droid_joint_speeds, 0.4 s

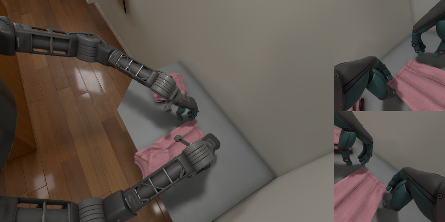R joints 33 12 -16 78 32 -70 -8, 661 -164 79, -3 10 -99, 92 40 1, 26, tips 15 26 124, 21 67 125, 4 67 126, -12 68 122. L joints 60 14 -71 72 36 -62 54, 649 -12 78, -5 -12 -99, -99 12 4, 27, tips 15 -26 124, 21 -67 126, 4 -68 125, -13 -68 122. Torso joints 373. Base. Camera 421 -390 816, 18 50 -85, 95 -30 2

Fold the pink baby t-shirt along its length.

[0.43, -0.03, -0.36, -0.69, 0.35, 0.16, -0.13, 0.73, 0.000, 0.000, 0.000, 0.000, 0.000, 0.000, 0.000, 0.000, 0.000, 0.000, 0.000, 0.000, 0.03, -0.18, 0.04, -0.45, 0.13, 0.18, -0.19, 0.73, 0.000, 0.000, 0.000, 0.000, 0.000, 0.000, 0.000, 0.000, 0.000, 0.000, 0.000, 0.000, 0.001, 0.000, 0.000, 0.000]
